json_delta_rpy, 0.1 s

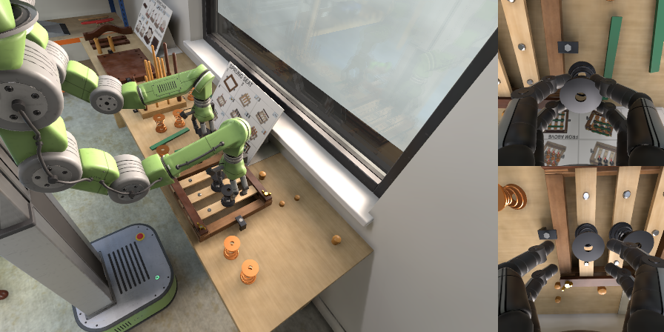R 481 -226 151, 0 0 -100, -1 100 0, 68, tips 18 -42 147, 18 42 147, -18 42 146, -18 -42 146. L 523 69 146, 1 0 -100, -1 100 0, 22, tips 19 18 145, 18 -19 145, -18 -20 145, -18 20 145. Base. Camera 165 -698 911, 42 51 -75, 84 -54 9

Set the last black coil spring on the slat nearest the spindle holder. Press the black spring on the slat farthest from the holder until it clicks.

{"left": {"position": {"x": -8.3, "y": -22.5, "z": 0.3}, "grip": 0.02}}
